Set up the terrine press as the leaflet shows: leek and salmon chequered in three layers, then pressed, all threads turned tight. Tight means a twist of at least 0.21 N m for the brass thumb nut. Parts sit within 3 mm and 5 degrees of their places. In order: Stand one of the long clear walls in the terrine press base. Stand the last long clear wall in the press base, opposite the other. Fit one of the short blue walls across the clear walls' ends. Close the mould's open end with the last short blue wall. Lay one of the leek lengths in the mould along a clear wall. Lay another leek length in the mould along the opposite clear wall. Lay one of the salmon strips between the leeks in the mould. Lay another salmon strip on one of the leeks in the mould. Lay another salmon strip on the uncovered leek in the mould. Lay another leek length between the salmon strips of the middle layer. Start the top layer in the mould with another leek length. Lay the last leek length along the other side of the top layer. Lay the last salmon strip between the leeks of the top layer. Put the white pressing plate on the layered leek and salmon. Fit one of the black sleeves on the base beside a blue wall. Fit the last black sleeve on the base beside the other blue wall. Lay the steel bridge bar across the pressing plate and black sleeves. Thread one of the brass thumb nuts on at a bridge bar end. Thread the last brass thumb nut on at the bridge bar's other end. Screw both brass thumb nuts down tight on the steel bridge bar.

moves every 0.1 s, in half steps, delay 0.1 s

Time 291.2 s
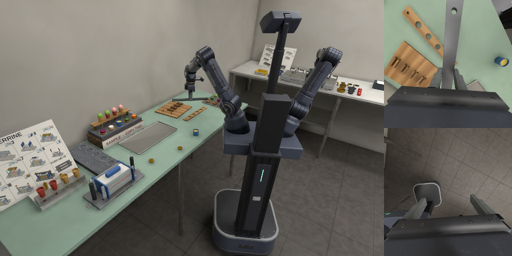C530 R725645660500600500600500491110e696574586 L503680670500600500517500402028e521582604

B470521534
B461527544
B454532552
B450534556
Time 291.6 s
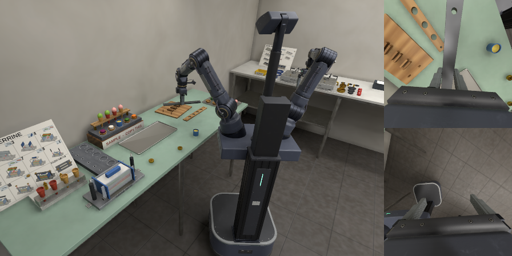C530 R704645657500600500600500503110e681574581 L481680643500600500528500404028e506582576

B449535558
B450533557
B453532554
B459528546
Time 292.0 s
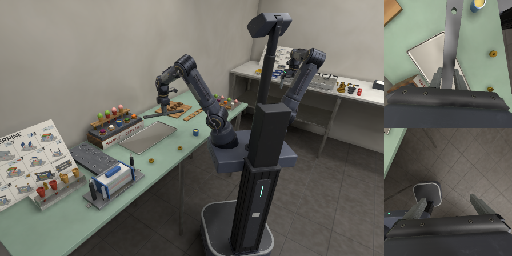C530 R670645650500600500598500520110e663574571 L454681597501600500545500411028e491582536

B467523538
B476517528
B487510516
B495506507
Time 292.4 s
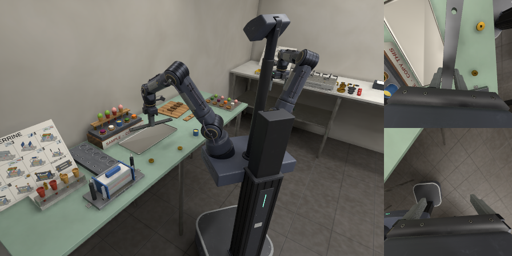C530 R652644642500600500595500530110e654574566 L443680567501600500554500416028e486582515

B496510510
B493521520
B489534531
B485544540
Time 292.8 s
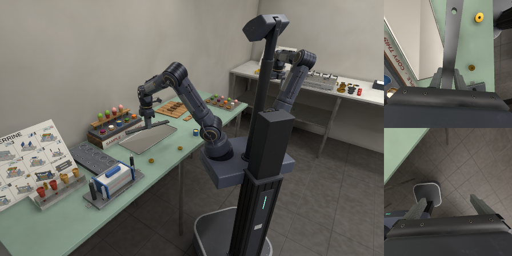C530 R642645642500600499594500534110e644574564 L436680557500600500558500418028e479582504

B482551547
B480556552
B479559555
B479558555
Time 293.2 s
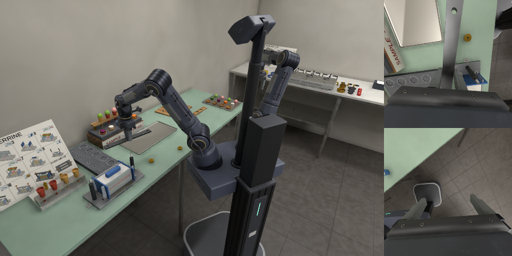C530 R603645633500600500588500548110e617574556 L412680519500600500569500428028e463582472

B480556553
B482550547
B486541538
L507492504499500502500 B489532530
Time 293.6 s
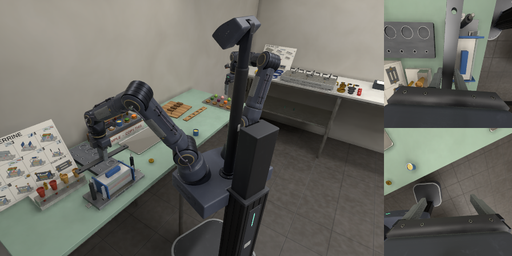C530 R566645619500600500579500561110e593574546 L395681476501600500579500439028e453582440

B493520519
hold
hold
hold
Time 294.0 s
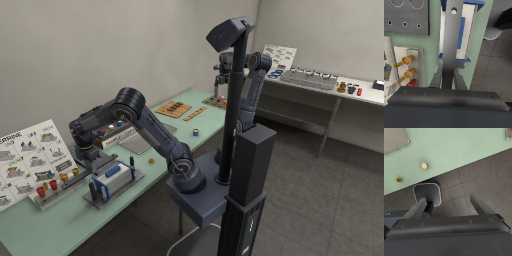C530 R556645613500600500577500564110e587574543 L391681463500600500582500443028e451582432

hold
hold
hold
hold
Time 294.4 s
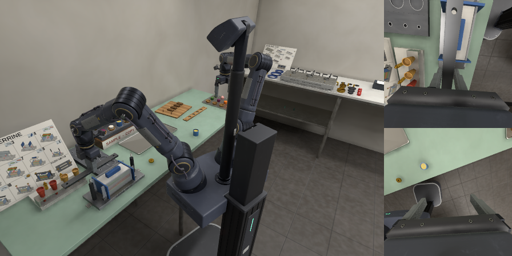C530 R556645614500600500577500564110e587574543 L391681464500600500582500443028e451582432

hold
L506496502
L509496505
L509496505
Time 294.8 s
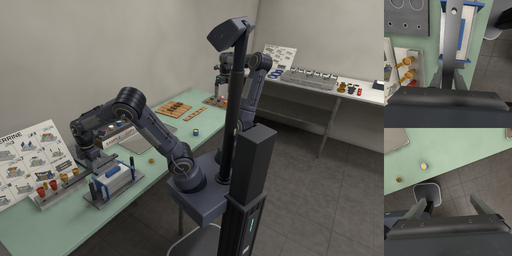C530 R556645614500600500577500564110e588574543 L392681464500600500582500443028e451582433

L509496505
hold
L504496501
hold
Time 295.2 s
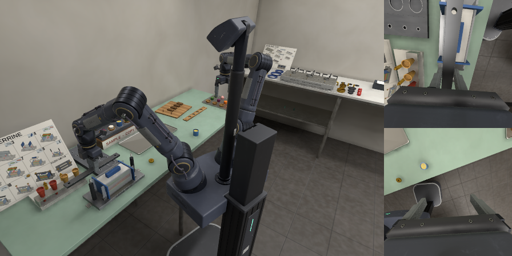C530 R556645614500600500577500564110e588574543 L393681465500600500582500443028e452582433

hold
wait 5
L510496508
L522498516
L537500527
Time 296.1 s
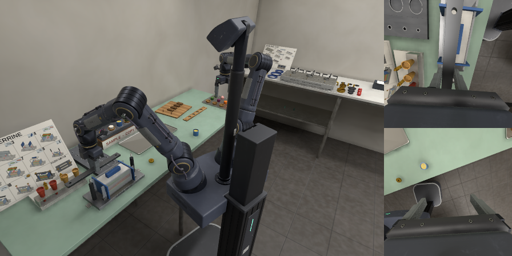C530 R556645614500600500577500564110e588574543 L395681467500600500582500443028e452581433

L549502537502502501500
L551502542
L550502540
L540500530501500498500
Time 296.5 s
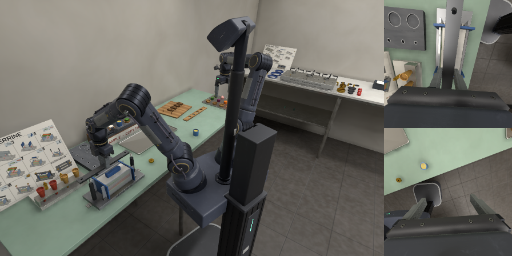C530 R556645614500600500577500564110e588574543 L405683476499600501582501442028e455579435

L527498520
L514500509
L504502501
L501504498
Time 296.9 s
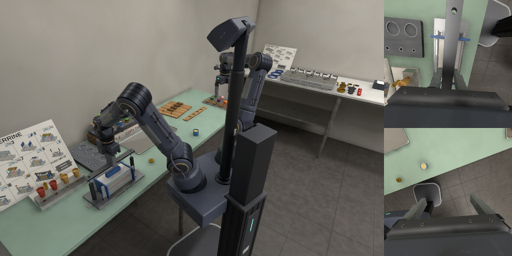C530 R556645614500600500577500564110e588574543 L409684479500600501582500442028e455579435

L501502498
L503500499
L504498501
L504500501
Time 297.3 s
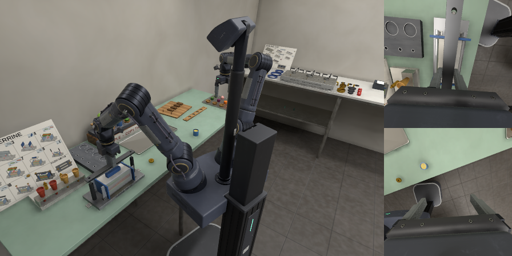C530 R556645614500600500577500564110e588574543 L409685479500600501582500442028e454580435

L501504498
L501510496
L503514497
L503514499499500502500
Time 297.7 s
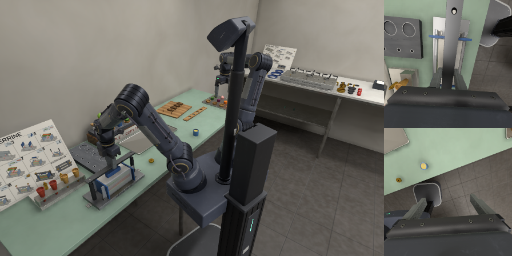C530 R556645614500600500577500564110e588574543 L409688478500600501582500442028e453580435

L500512500
L503506499
hold
hold
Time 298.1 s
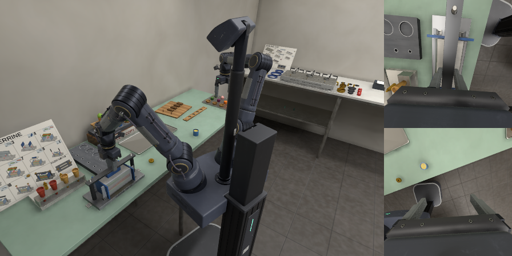C530 R556645614500600500577500564110e588574543 L409691478500600501582501442028e451581436

hold
L500500500
L500506500
L503504499
hold
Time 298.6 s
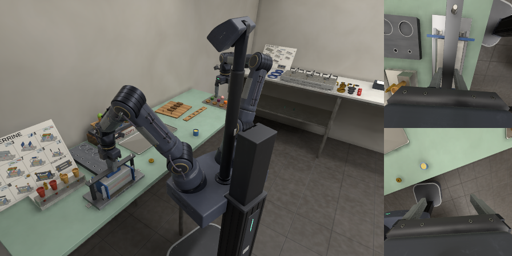C530 R556645614500600500577500564110e588574543 L409692479500600500582501442028e450582436

hold
hold
L503502499500500500514
hold
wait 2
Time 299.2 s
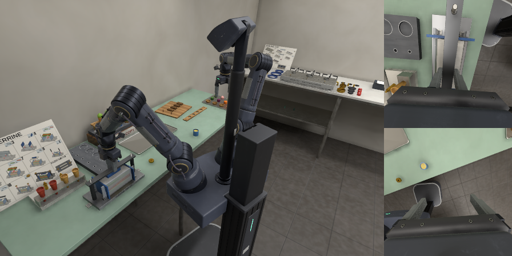C530 R556645614500600500577500564110e587574543 L409692479499600501582501442033e450582436

hold
hold
hold
hold
L501486498
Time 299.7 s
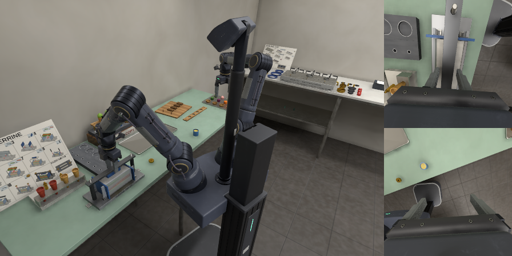C530 R556645614500600500577500564110e587574543 L409692479499600500582501442042e450582436

L502472501500498500500
L509460509500488500500
L517458518500478500500
L521470526500472500500
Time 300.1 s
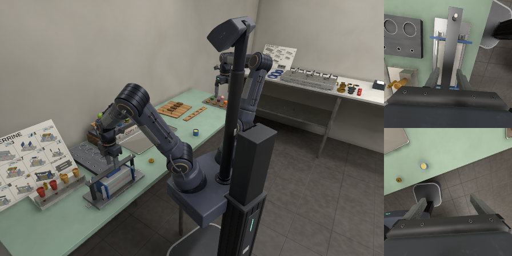C530 R556645614500600500577500564110e587574543 L411685481499600500586501450042e455579436

L524484529500466500508
L524492529500464500500
L524492529500464500500
L526492530501466498500
